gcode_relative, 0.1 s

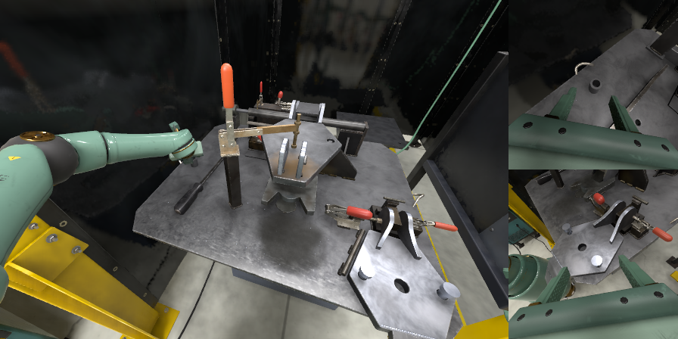R 432 -409 147, 32 66 -68, 90 -44 0, 90. L 687 458 95, 57 40 -72, 57 -82 -1, 60. Base. Head 17 41. Camera 174 25 565, 72 22 -66, 30 -95 0

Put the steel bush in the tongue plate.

T2 G91 G1 X3.5 Y1.0 Z-3.3
